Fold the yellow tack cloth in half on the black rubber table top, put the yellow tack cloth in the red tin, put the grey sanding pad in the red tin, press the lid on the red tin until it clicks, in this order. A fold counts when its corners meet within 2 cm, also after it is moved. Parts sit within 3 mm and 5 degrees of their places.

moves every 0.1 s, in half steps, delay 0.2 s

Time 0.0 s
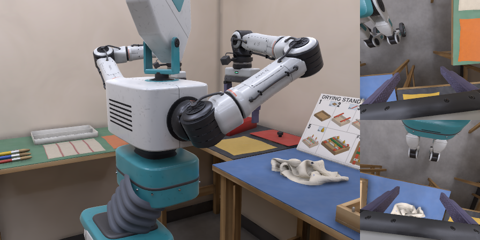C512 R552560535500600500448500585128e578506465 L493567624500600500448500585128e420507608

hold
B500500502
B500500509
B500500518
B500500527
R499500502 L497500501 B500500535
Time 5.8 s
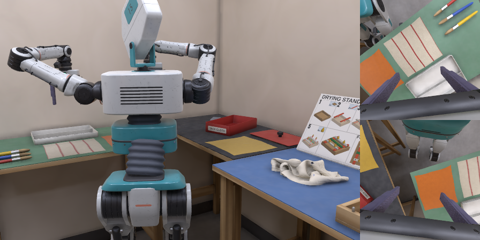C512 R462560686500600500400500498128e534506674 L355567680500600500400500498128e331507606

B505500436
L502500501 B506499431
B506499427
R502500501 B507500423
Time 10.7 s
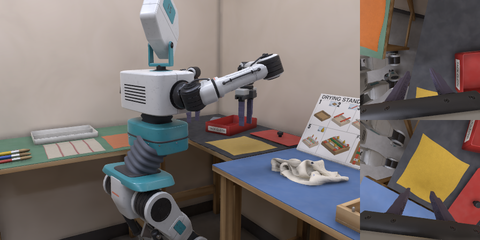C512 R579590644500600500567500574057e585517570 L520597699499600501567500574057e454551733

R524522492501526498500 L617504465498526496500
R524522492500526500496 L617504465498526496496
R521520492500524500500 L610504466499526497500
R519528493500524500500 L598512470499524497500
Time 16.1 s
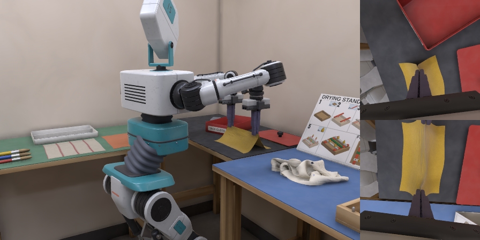C512 R590600643500600501592500540002e588523568 L567600687500600499592500540002e495546709

R479486489e496486491 L478484490500494500500e485490512
R464530482 L464530482
R457550478 L457552478
R457552478499500502500 L457554478
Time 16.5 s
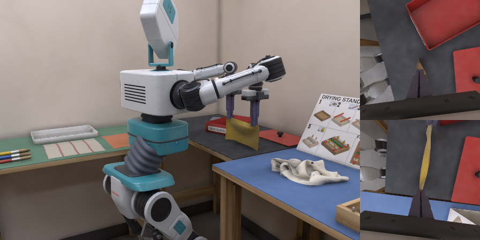C512 R587592641500600501589499546002e586519566 L564592686500600500589500545002e496540709

R456552476 L455552478
R456552476 L455550478
R455550478 L456550476
R456548476 L456550476
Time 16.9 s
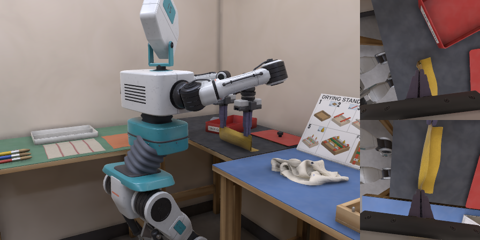C512 R578603636500600500589500546002e587522563 L555603681500600500589500545002e490547715

R456550476e503512495 L456550476
R457548478e502510501 L457548478e478522512
R466538483 L466538483
R474528488500500500531 L475526487500498500531
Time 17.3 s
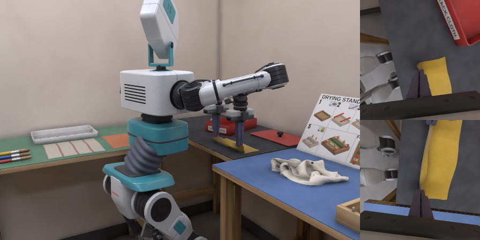C512 R568614631500600500589500546002e588525562 L545614676500600500589500545002e484555719

R485516493 L487514491
L497506498
hold
hold
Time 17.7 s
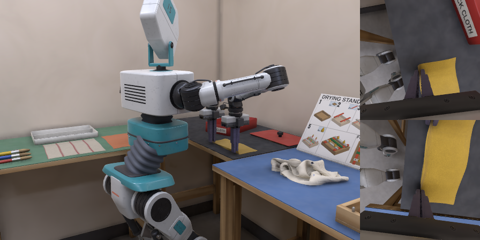C512 R563619629500600500589500546011e589527562 L540619673501600500589499546018e481557720

hold
R500498500502500501500 L500498500
R500496500513500506500 L498496499
R498494499525500513500 L498494499
R497492498530500517500 L498494499499500502500
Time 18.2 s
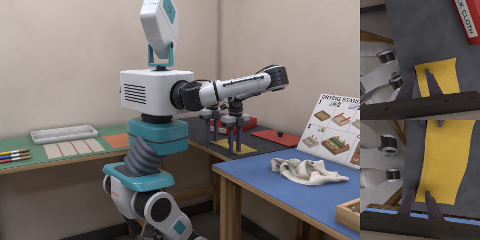C512 R563619629500600501589500546033e589527562 L540619674500600500589500546033e481557720

R498492499530500517500 L498494499
R497492498528500516500 L497494501
R497492498526500514500 L497494498
R498494499518500509500
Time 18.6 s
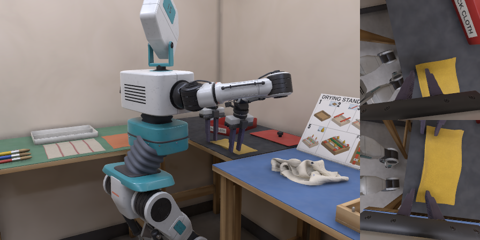C512 R563617629489597521589500546033e587532544 L540618673500600499589501546033e481557720

hold
R499500502
hold
R500502500 L500502500
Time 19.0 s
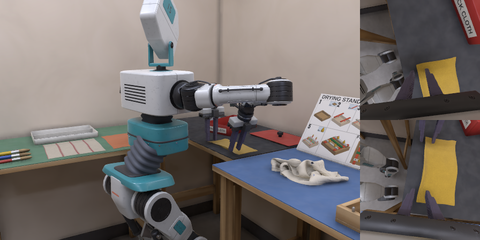C512 R563616628483593533589500546033e584536533 L540617673500600500589501546033e481557720

R503510499501500498500 L500510500499500497500
R504516500502500497500 L500520500502500494500
R502518501502500497500 L500522500
R501516503 L498520499
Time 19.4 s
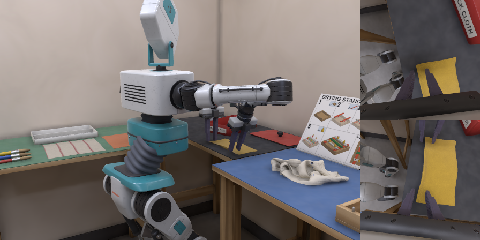C512 R563617628483593534589500546033e584537533 L540618673500600499589500546033e481557720

R499512502 L499514502
R499510502 L499514502
hold
L500512500
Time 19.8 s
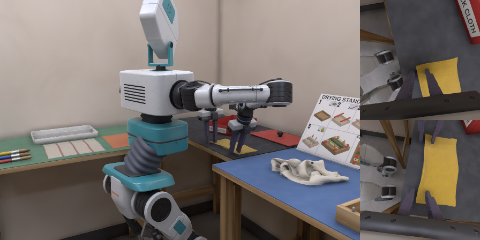C512 R563619629485593535589497546032e584538534 L540621673503600501589497546033e480559721

hold
R502508501499500502492 L500510500499500502492
R505508503 L505510503
R510508506499498502484 L510510506499500502484
R512508508 L512510508
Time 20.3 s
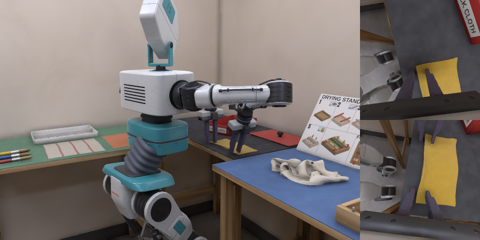C512 R563619629486593535589497545032e584538534 L540621673503600501589497546032e480559721

R505508503498500503493 L505510503498500503492
R508510505 L507510504
R508510505499500502494 L508512505499500502495
R513510506498500499494 L510510506499500502495
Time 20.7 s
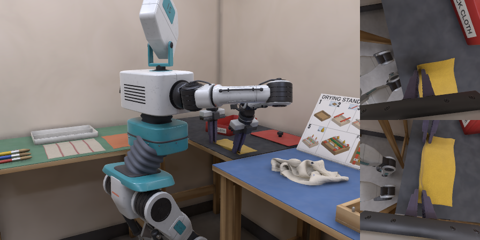C512 R565619630485593535589497546011e585538535 L542620674502600501589497546010e481558720

R515510507498500499495 L513510509
R516510508500500500495 L513510509
R516510505500500500495 L513510509
R514510504
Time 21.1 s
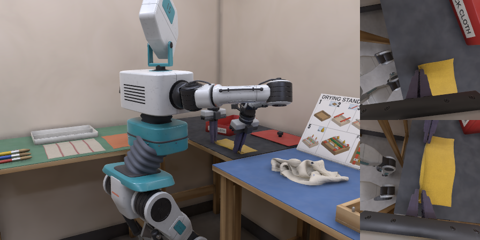C512 R566619631484593534589498546009e585537536 L543620675501600500589499546003e482558719

L508510505
hold
hold
R516484505 L513486509
R524458511 L522458514
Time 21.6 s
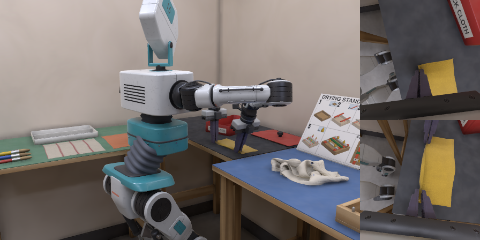C512 R567619631484593534588498547009e585538536 L544620675501600500589499546003e483558719

R526434514 L526434514
R528422516 L528422516499502497500
R531422518500502500500 L530420517
R530424519e500468512 L532422520501502498500
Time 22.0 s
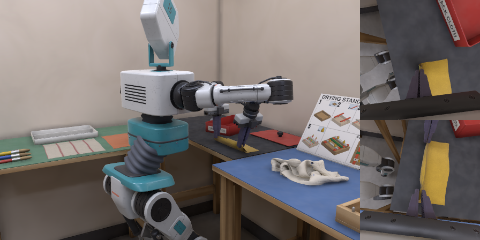C512 R571611633485593534589498546008e585535536 L548612677501600500589499546002e485554718

R524424525503508499500 L537424528504506498500
R518424531504514500500 L539424539506514494500
R506428542506526502500 L546424558511526490500
R497430553510536504500 L554428575516534486500
